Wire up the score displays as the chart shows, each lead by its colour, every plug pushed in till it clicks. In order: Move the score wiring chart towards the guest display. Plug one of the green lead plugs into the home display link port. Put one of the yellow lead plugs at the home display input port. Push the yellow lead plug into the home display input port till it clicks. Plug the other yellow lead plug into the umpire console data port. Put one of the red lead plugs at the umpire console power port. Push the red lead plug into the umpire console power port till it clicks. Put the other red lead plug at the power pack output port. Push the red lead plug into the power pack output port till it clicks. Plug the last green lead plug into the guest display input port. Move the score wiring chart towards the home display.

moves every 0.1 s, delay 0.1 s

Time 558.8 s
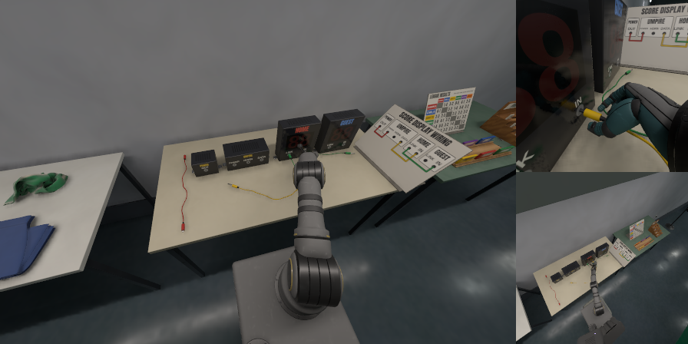C549 R569678437478571567595500531013t513522605i513557605m506537563e535602334 E486549

Rt500504500i500496500
Rt500504500i500496500
Rt500504500i501496500
Rt500505500i501496500
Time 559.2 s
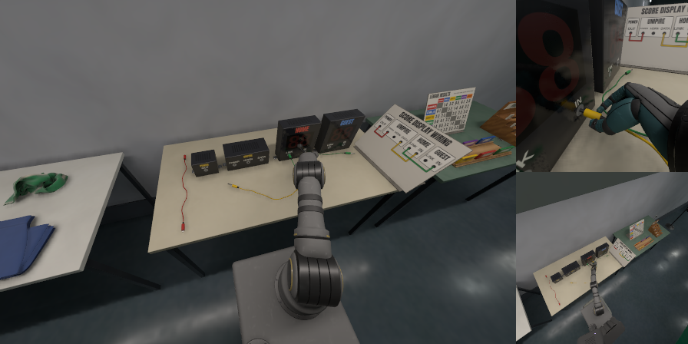C549 R569678437478571567595500531005t513527605i513553605m506537563e535602334 E486549

Rt500501500i500499500
Rt501513495i502488495m500500498
Rt502524489i504476489m500500497
Rt504532482i506469482
R499500501t504531483i506470483m500500497
R499500502t502524489i504475488m500500497
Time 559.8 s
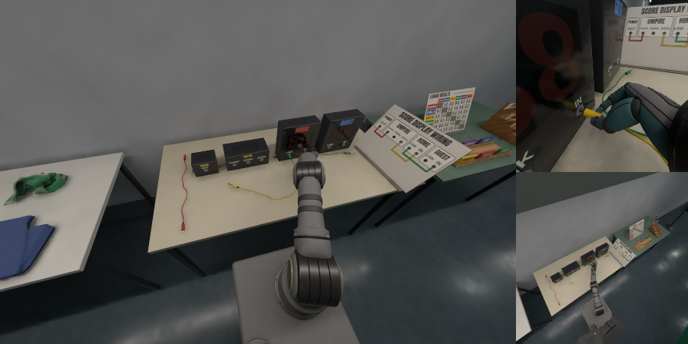C549 R569678437478571567595500531000t513531604i514550605m506537560e535602334 E486549

R498500503t501517493i503482493
R497500505t501515494i502484494m500500497
R497500506t502518492i502481491
R496500507t503522490i502478489m500500497
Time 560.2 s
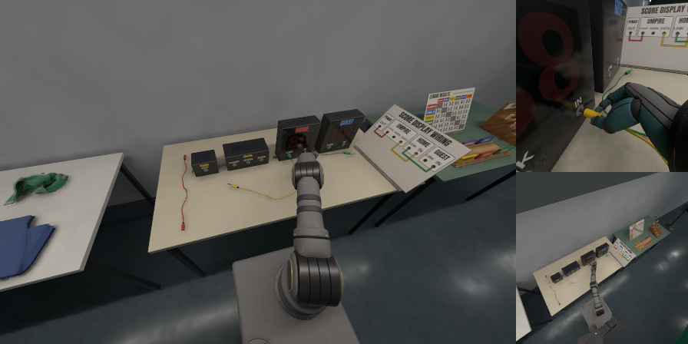C549 R569678438479571567595500530001t512530604i514550605m506537556e533604335 E486549

R496501507t505525488i505475488
R495501508t505528486i504473486m500500498
R495501508t507531483i506471484m500501498
R495502509
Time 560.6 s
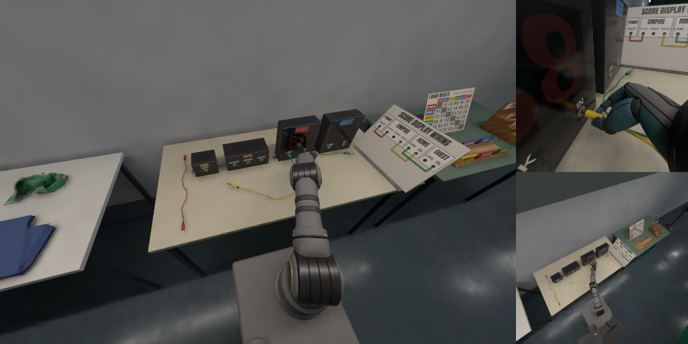C549 R569678439479571567595500530000t511530604i513549604m506537554e533605336 E486549

R494502509t506531483
R495502509i506471483
R495502508
R495503508
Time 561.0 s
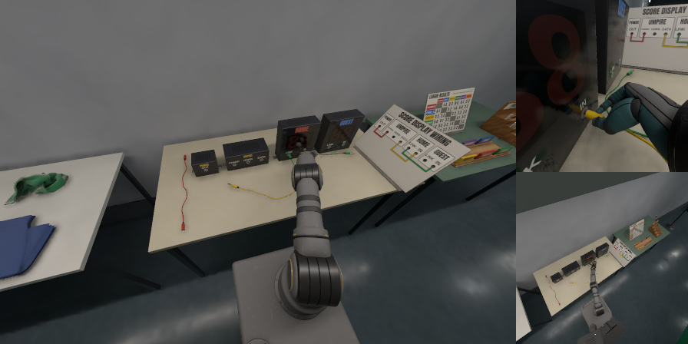C549 R568678440479571567595500530000t510531603i513549604m506538553e535606336 E486549

R495503508
R495503508
hold
R494503507
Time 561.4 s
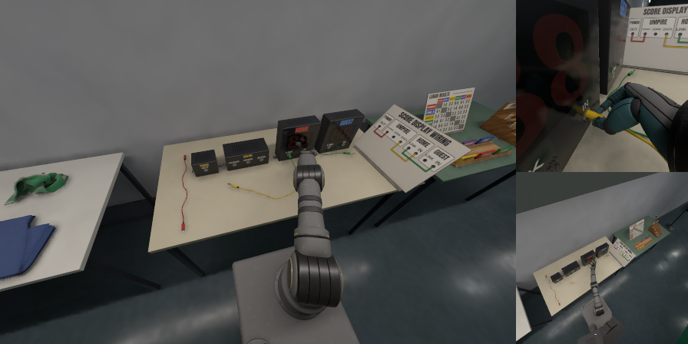C549 R568678441479571567595500530000t510531603i513549604m506538553e536607336 E486549

R495503506
R495503505
R496503502
R498502498
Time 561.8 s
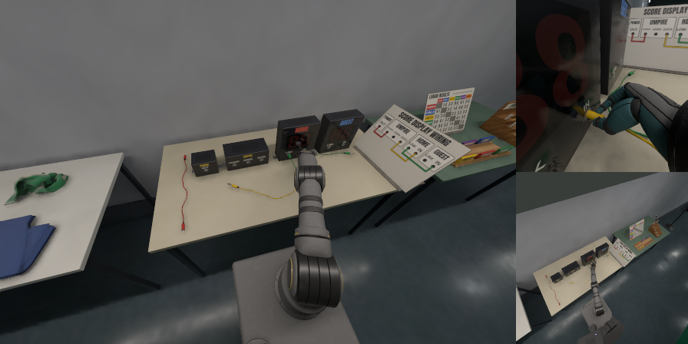C549 R568678442479571567595500530000t509531603i513549604m506538553e536607336 E486549

R499502496
R500502495
hold
hold
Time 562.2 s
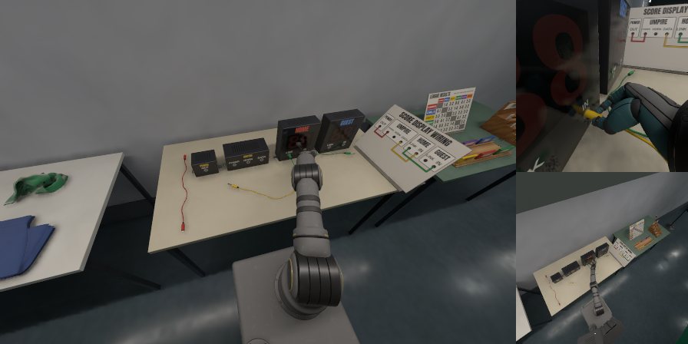C549 R568678440479571567595500530000t511531603i514549605m506538553e533605335 E486549

hold
hold
Rt503524489i504477489
Rt501508497i501492497
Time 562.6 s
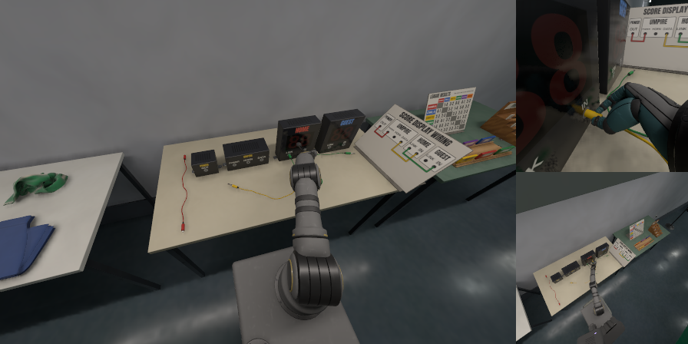C549 R568678439479571567595500530000t512531604i514550605m506538553e533605335 E486549

Rt500499500i500501500
Rt500499500
Rt499498500i500501500
Rt499498500i500501500
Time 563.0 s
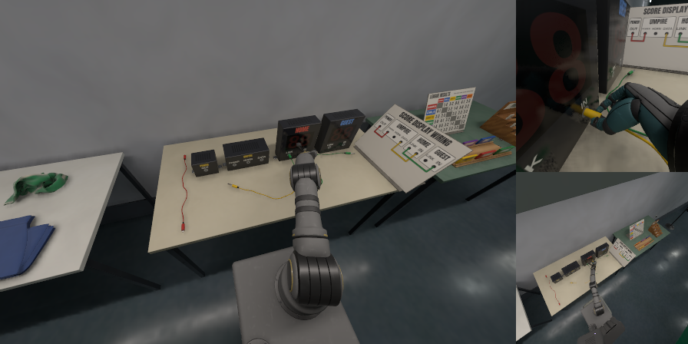C549 R568678439478571567595500531004t512529604i514553605m506538553e533605335 E486549

Rt500493500i500504500m500500502
Rt500490500i499509499m500499505
Ri499509500m500498506
Ri499504500m500499506
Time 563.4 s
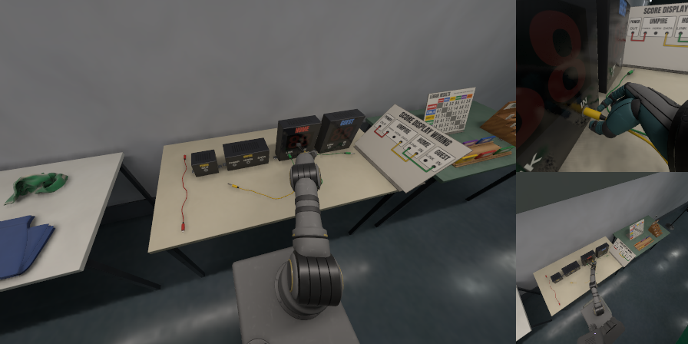C549 R568679439478571567595500531016t512520604i513561605m506537557e533605335 E486549

Rt501498501m500500505
R501498499
R501496498i500499500
R502492495
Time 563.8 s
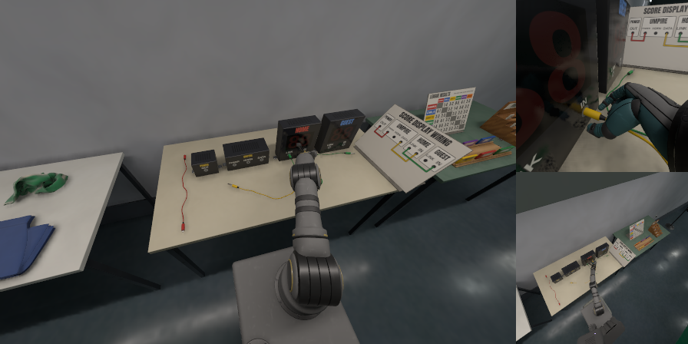C549 R568678439478571567595500531018t513518605i513561605m506537562e533605335 E486549

R503487491
R502482487
R498478484
R487477482501499499500
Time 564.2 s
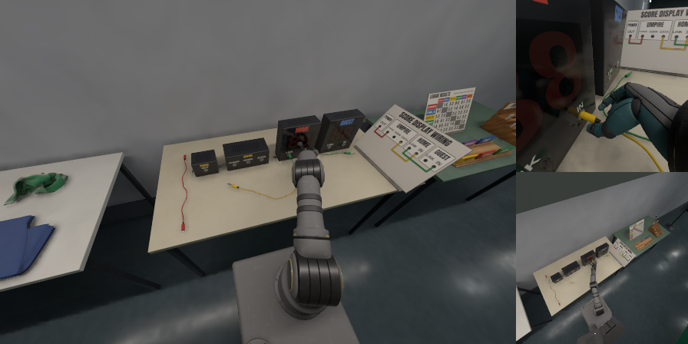C549 R569673436479571567595500530018t513518605i513561605m506537562e534597333 E486549

R474478481501498498500
R459480479501497497500
R447482478502496497500
R439484475502494497500
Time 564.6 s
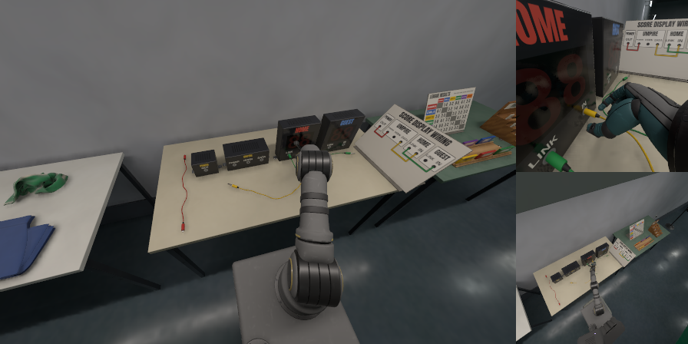C549 R558666429479571568594497533018t513518605i513561605m506537562e532585329 E486549

R437485473503493498500
R436487470503492500500
R437488468503491501500
R438490465503489502500
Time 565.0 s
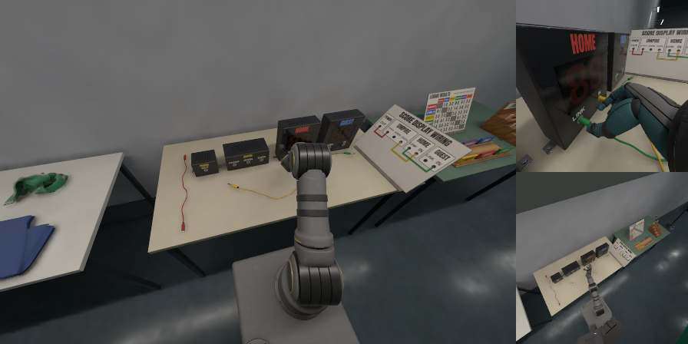C549 R537662420474568568591495540018t513518605i513561605m506537562e527575323 E486549

R439492464503487502500
R440495463503485503500
R440498462503483504500
R441503462502481505500
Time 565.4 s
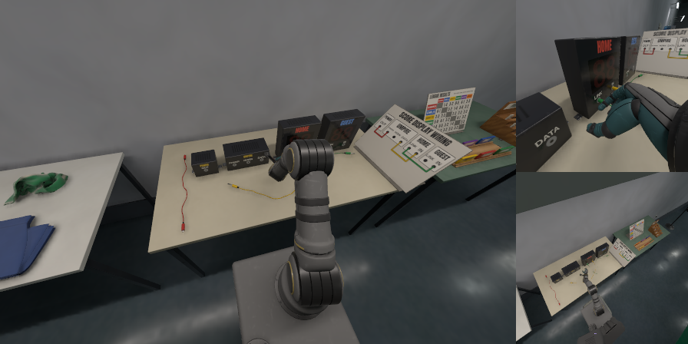C549 R517660408462565566584495554018t513518605i513561605m506537562e524568318 E486549

R442508463502479505500
R443515464501478505500
R445521465501477505500
R447528467500477505500
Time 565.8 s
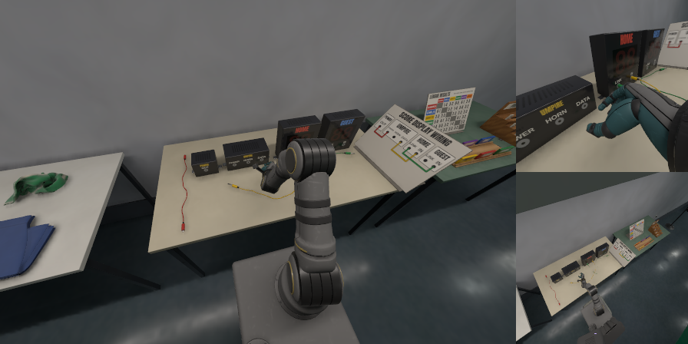C549 R498663395444562556569498572018t513518605i513561605m506537562e524568317 E486549

R450534469500477505500
R456536473501478504500
R463535478501481503500
R473528484501485502500
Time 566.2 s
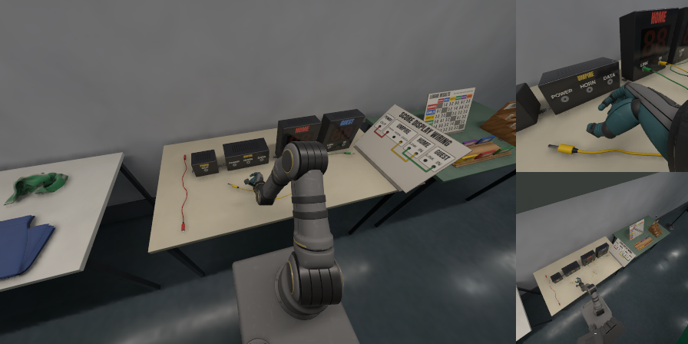C549 R482674385430558540550500587018t513518605i513561605m506537562e523576324 E486549

R482521489500490502500
R490512494500494501500
R496506497
hold
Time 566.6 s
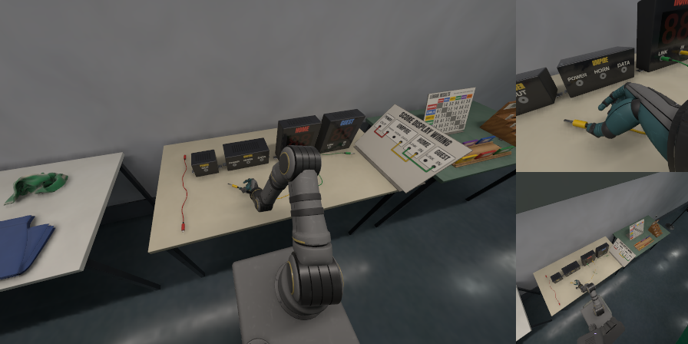C549 R477680382425557534542500591018t513518605i513561605m506537562e523581327 E486549

hold
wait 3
R495504503
R490508506500499500500
R484513508
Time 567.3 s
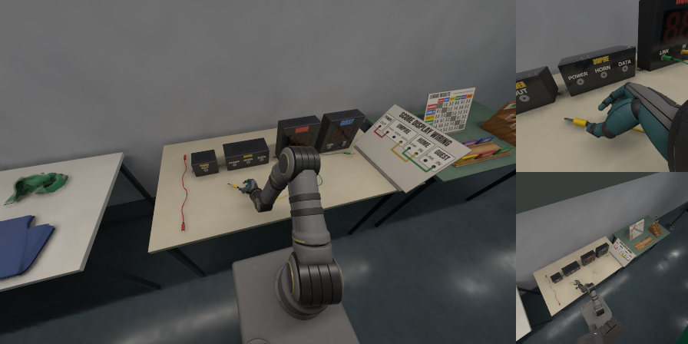C549 R475681383425557534541500591018t513518605i513561605m506537562e522583328 E486549

R483515509500498500500
R484514508
R487512506
R490510504
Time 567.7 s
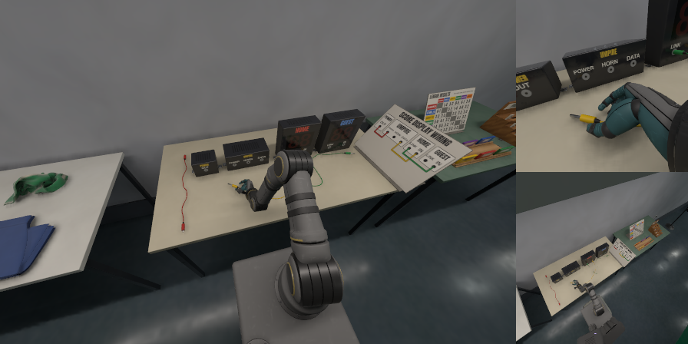C549 R470686385425557532539500592018t513518605i513561605m506537562e519588330 E486549

R492508504
R494506503
R496504502
R498502501
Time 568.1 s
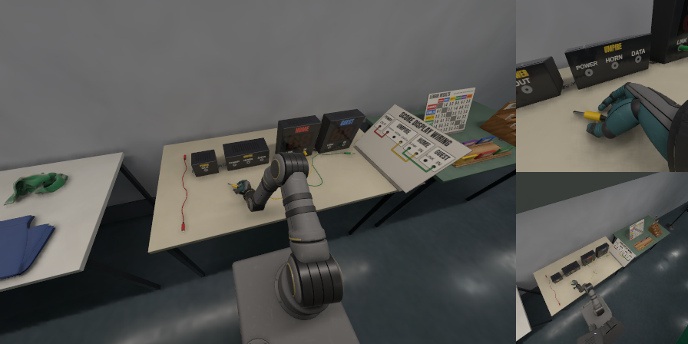C549 R468688386425557532539500592018t513518605i513561605m506537562e518591331 E486549

hold
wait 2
Rt500506499i500496500
hold
Ri500496500
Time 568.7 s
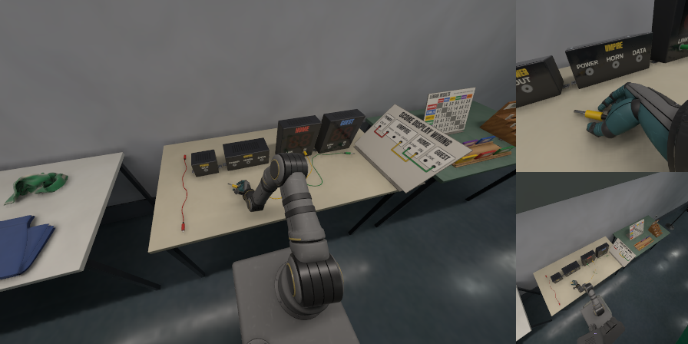C549 R467688387425557532540500592013t513522604i513558605m506537562e518591331 E486549

Rt500504500i500496500
Ri500496500
Ri500496500
Rt499503500i500496500
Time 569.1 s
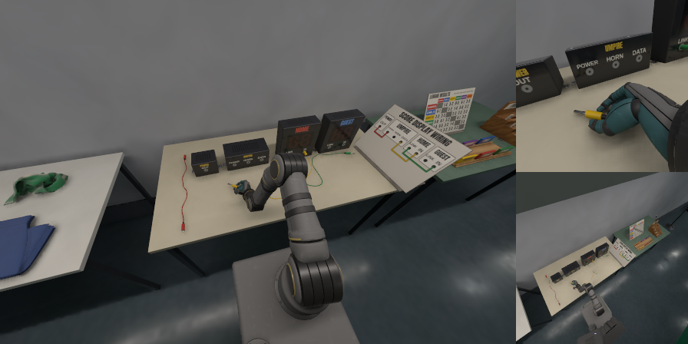C549 R467688387425557532540500592007t513526604i513554605m506537562e518591331 E486549

Rt499503500i500496500
Rt500504500i501496500
Rt500501500i500499500
Rt500505498i501495498
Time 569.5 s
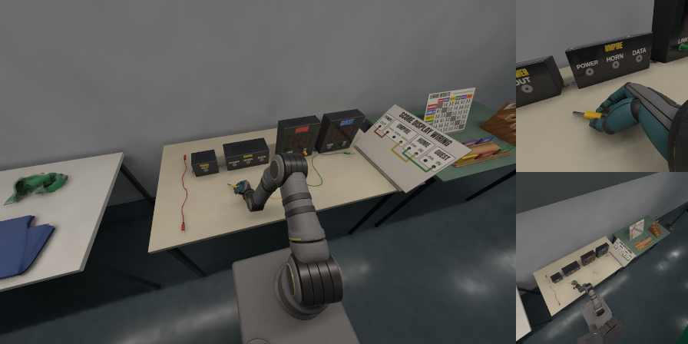C549 R467688387425557532540500592004t513527605i513551606m506537562e518591331 E486549

Rt501510496i502489496m500500498
Rt501515495i502485494m500500497
Rt501509497i501491497
Rt501506498i501494498m500500497
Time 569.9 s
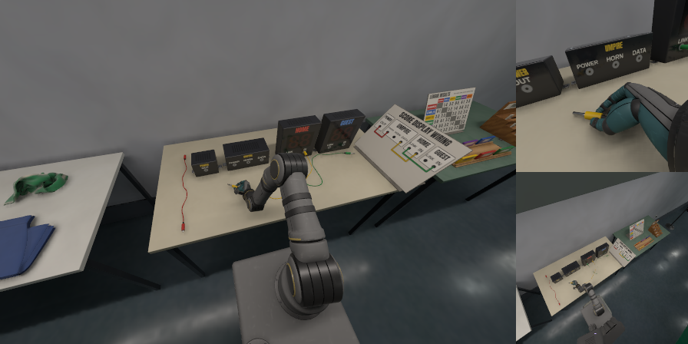C549 R467688387425557532540500592002t513528604i513550605m506537559e518591331 E486549

R500501500
R500497500m500500497
R500490500
R501481500
R501475500m500500498
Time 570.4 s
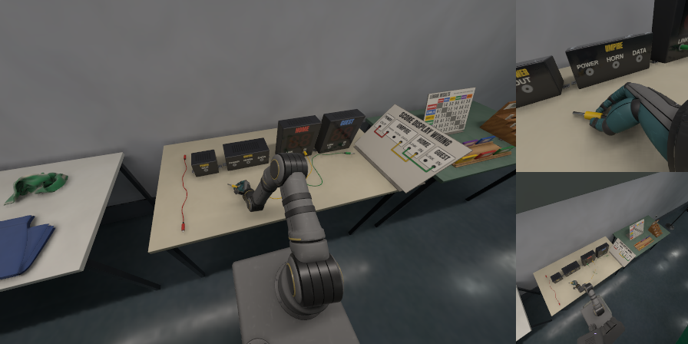C549 R467687387425557532540500592003t513528604i513550605m506537556e518589330 E486549

R501474500
R500479500
R500486500m500501498
hold
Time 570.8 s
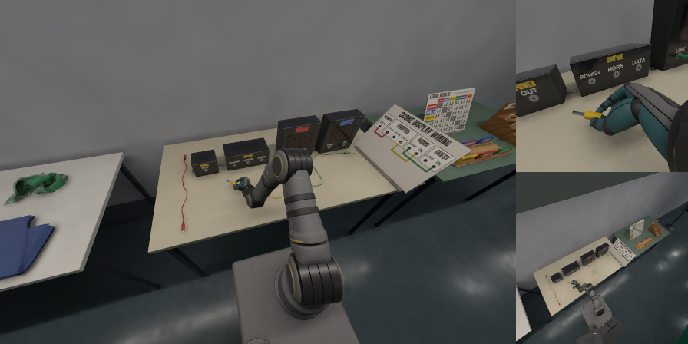C549 R467679386425557532540500592003t513528604i513550605m506537554e519583328 E486549

hold
R501499500
hold
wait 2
R506494504500505500500
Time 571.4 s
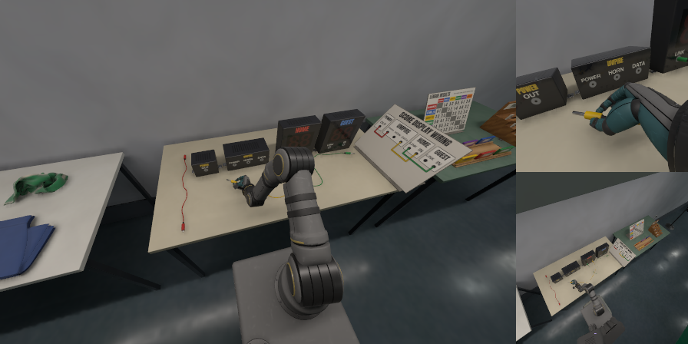C549 R467678386425557532540500592003t513528604i513550605m506538553e519582327 E486549

R512489508500510500500
R520483513500516501500
R525482517500520501500
R530483519499523500500
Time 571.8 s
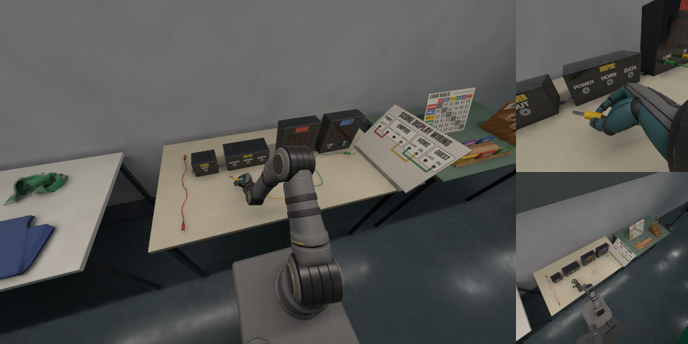C549 R473674390430557543552500585003t513528604i513550605m506538553e519579325 E486549

R532486521499524499500t500507498i501493498
R534490522499525499500t500509498i501491497
R534494523500525499500t501511497i502489496
R535498523500525499500t501512496i502488495
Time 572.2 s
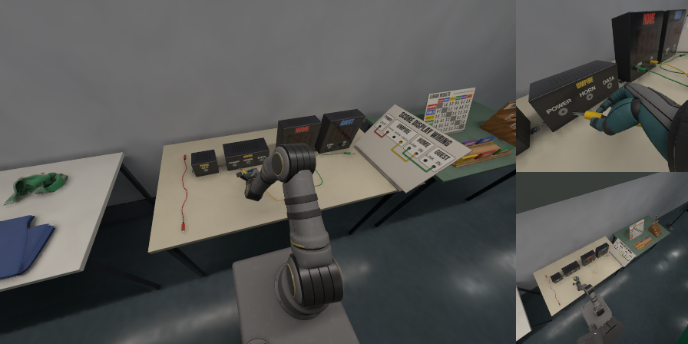C549 R484670398444558560573501568003t513528604i513550605m506538553e517576323 E486549

R535503523500525499500t501514495i502486495
R536509523500526499500t502516494i503485494
R535514523499525499500
R533517522499523499500
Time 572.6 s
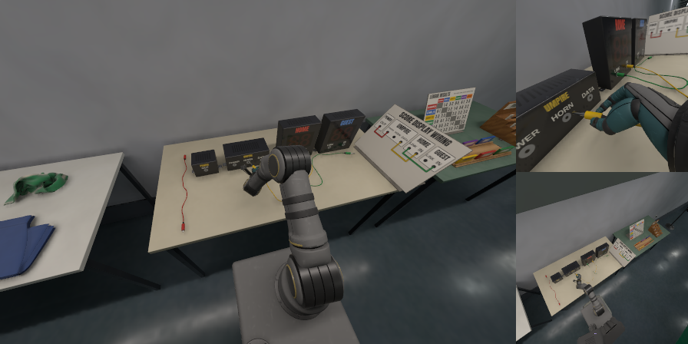C549 R496672406464558573589500545002t513529604i515550605m506538553e515581326 E486549

R530518519499520500500t502515495
R523516514499515500500
R516512510500511500500
R509507505
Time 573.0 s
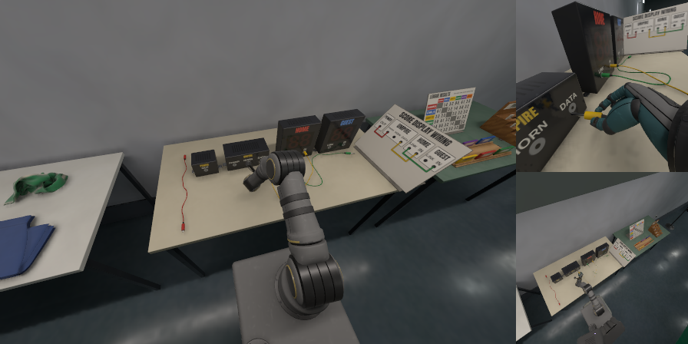C549 R505678411478559578596500527002t513529604i515550605m506538553e515588329 E486549

hold
hold
hold
R499500504500505500500
R498500507500509500500t504515495
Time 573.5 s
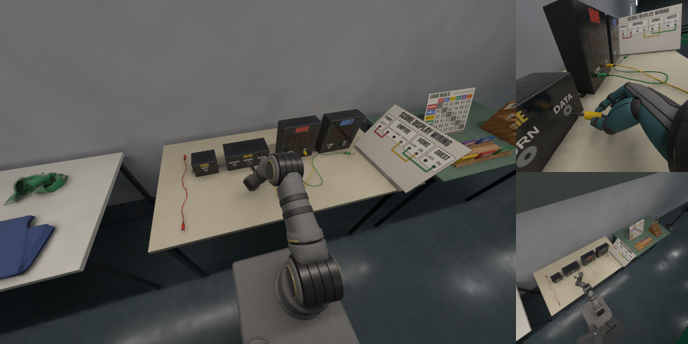C549 R506679412480559578597500524002t513529604i515550605m506538553e514590330 E486549

R497501510499510500500
R498501509499507500500
R498500509500504500500
R499499507
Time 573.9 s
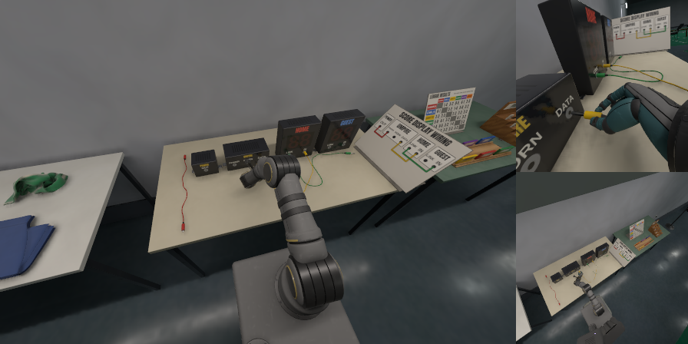C549 R505679415488559579599500515002t514529604i515550605m506538553e513593331 E486549

R499499506
R500500504
R500500503
hold
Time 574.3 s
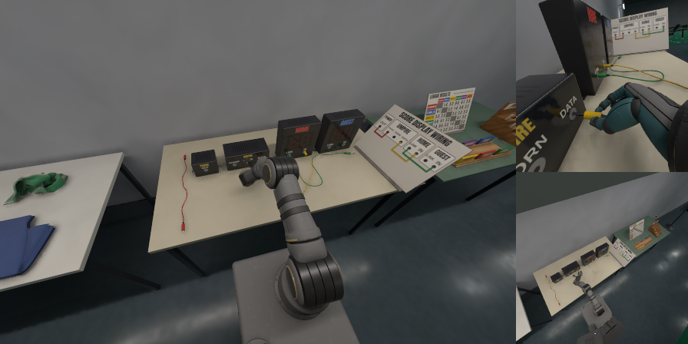C549 R505679417489559580599500514002t514529604i515550605m506538553e512595331 E486549

hold
hold
R500499502t505523489i503477488
R499499505t505529484i504471483
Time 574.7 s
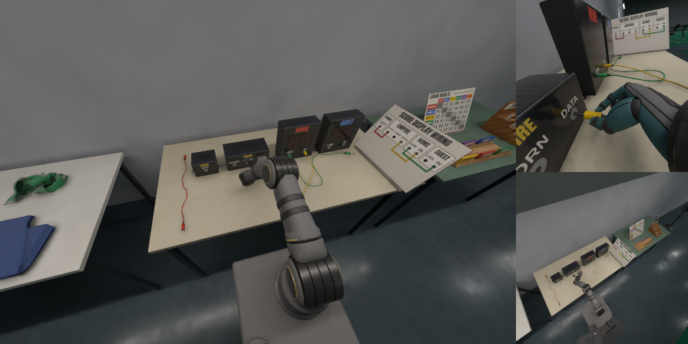C549 R504679417489559580599500514002t514529604i515550605m506538553e512595331 E486549

R499499507t506530483
R499499508t506530484i507471484
R499499508
R499499508i507470483
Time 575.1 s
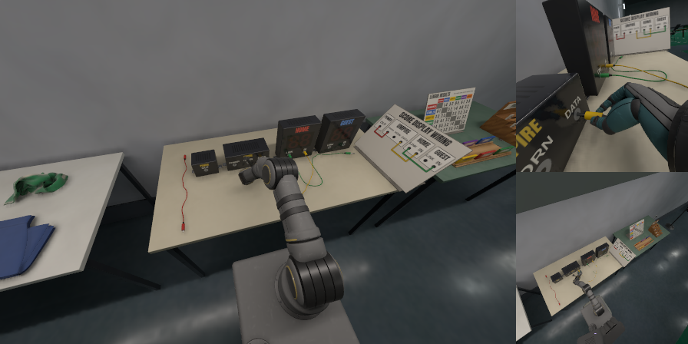C549 R504679419489559580599500514001t514530603i513550605m506538553e512596332 E486549

R498500509
R499500508
R498500508
R498500509
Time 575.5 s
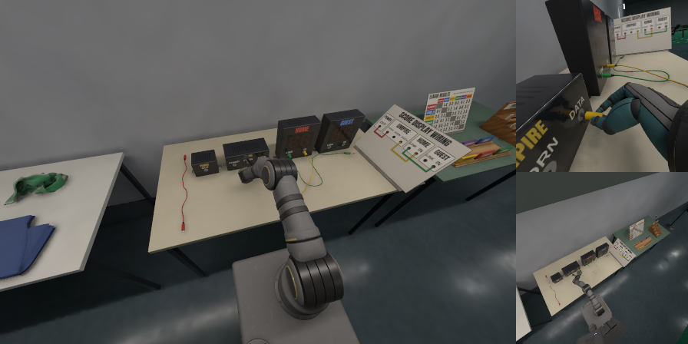C549 R503679421489559580599500514001t513530603i513550605m506538553e512598332 E486549

R498500510
R497500511
R498501510
R497500510
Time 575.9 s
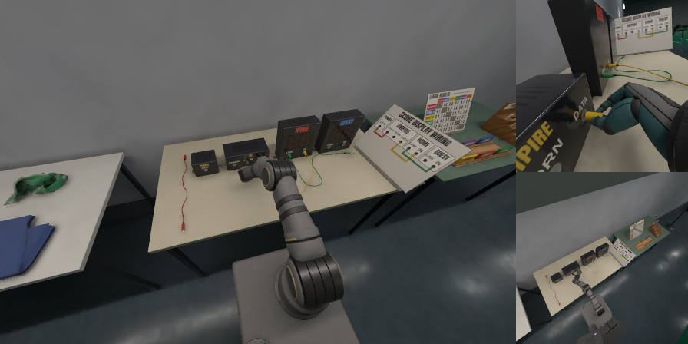C549 R503679423489559580599500514001t513530603i513550605m506538553e512599333 E486549

R498500510
R498500509
hold
Rt505529484
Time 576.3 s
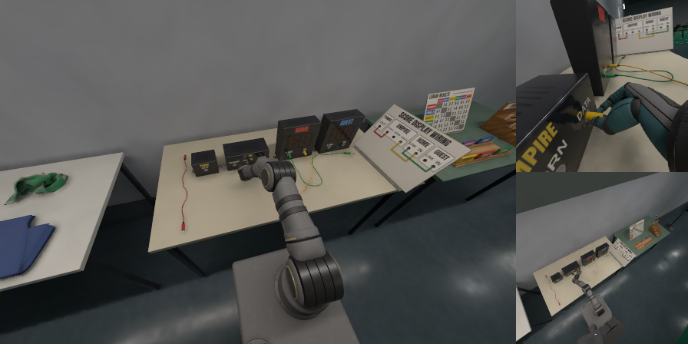C549 R503678424489559580599500514001t512531603i513550605m506538553e511600333 E486549

R499501505
R500501501
R501502499
R502502497
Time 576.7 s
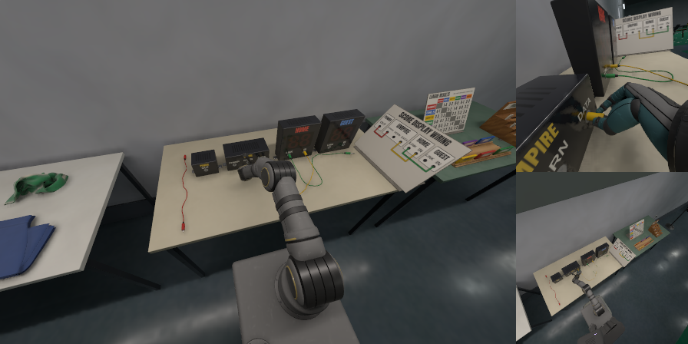C549 R503678424489559580599500514000t511531603i513550605m506538553e511599332 E486549

hold
hold
R501501498
hold
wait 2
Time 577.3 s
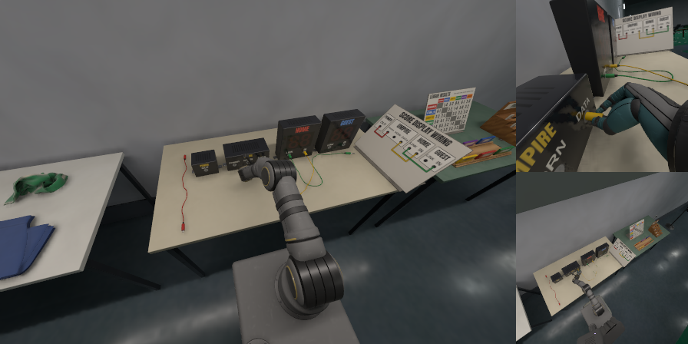C549 R503678423489559580599500514001t511530603i513550605m506538553e512599332 E486549

Rt502516494i503484493
Rt499500500i500499500
Rt500499500i500501500
Rt500499500i500501500
Rt500499499i500501499
R500500500t500498499i500502499
Rt500491500i499509500m500499503
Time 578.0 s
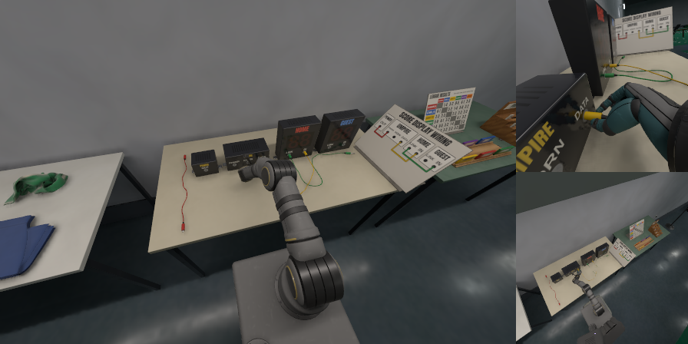C549 R503679423489559580599500514005t512527603i513552605m506538553e512599332 E486549

Rt501490501i500510501m500499506
Rt501493501i500506501m499498506
Rm499500505
R501499500m500500504
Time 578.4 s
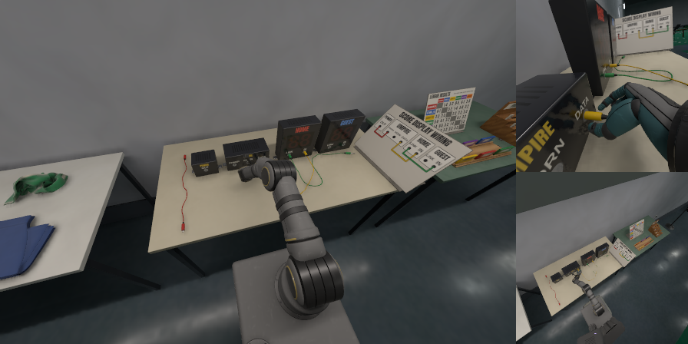C549 R503679423489559580599500514018t512518604i513561606m505536559e512599332 E486549

R501498499
R501495496m500500502
R502491492
R501486488
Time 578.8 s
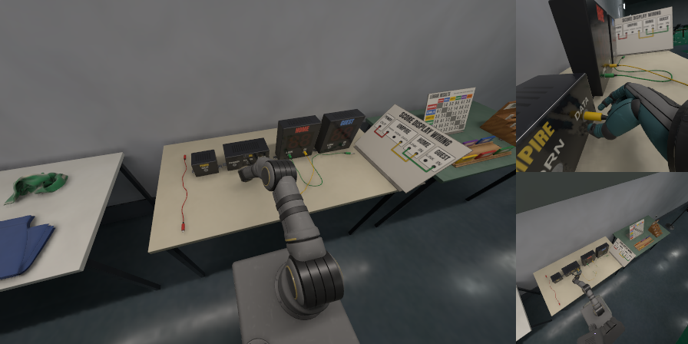C549 R503678422489559580599500514018t512518604i513561606m505536562e512597332 E486549

R500481483
R495477479
R488473476500499501500
R477470474
